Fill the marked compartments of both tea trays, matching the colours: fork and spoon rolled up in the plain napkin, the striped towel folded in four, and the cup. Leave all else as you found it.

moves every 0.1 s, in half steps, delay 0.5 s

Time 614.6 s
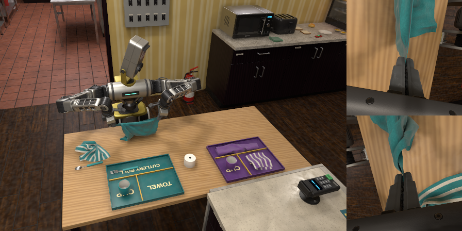C536 R419765572507594535532531411002e351732578 L487765592476594526485470594002e542723635

R501502497 L501502497500500500500
hold
hold
R503506496 L502506495
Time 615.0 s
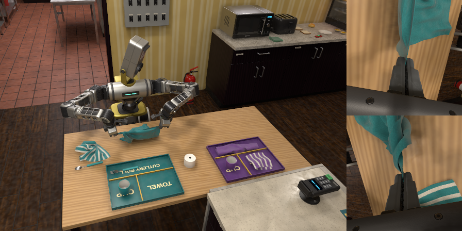C536 R421773564505592540533536413002e356736575 L489773584475591531483464592002e539727629

R506514490 L504514486503498501500
R511524482503498501500 L509526475
R514532476 L511536466504498500500e482514476
R517540472504498503500 L512542461505498502500e477516472
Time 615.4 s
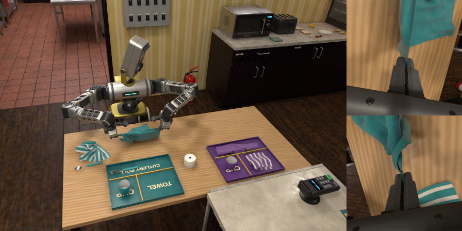C536 R422774563505591541532537413002e357736575 L489774584475592531483464592002e539728629

R517542470505500502500 L513544458505498502500
R518540471 L514542460504498500500
R516536475502500499500 L513538465
R513530479 L513532470502498499500
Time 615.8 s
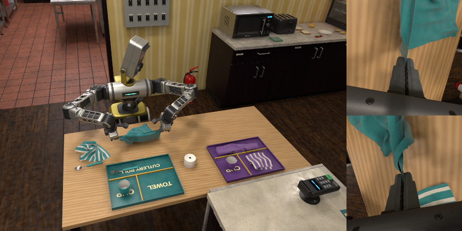C536 R423778560504591542533538414002e360739573 L491778580474591533482462591002e536730625

R512524480 L512528473
R513520481 L511524475
R512520484 L511522478
R508514489 L509516483
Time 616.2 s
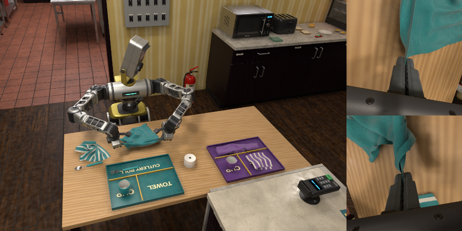C536 R427786554503590544533541415002e367743572 L493787571473589536482458589002e531735619

R505508493 L506510490
R503504496 L503504496
hold
hold
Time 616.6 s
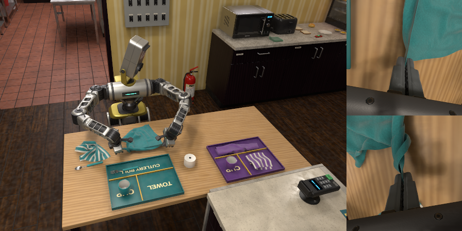C536 R430792550504589545533541415002e372745571 L496793565473589536481458589002e526739615

R500498500501498502500 L500500500
hold
R500500500500500500500
hold
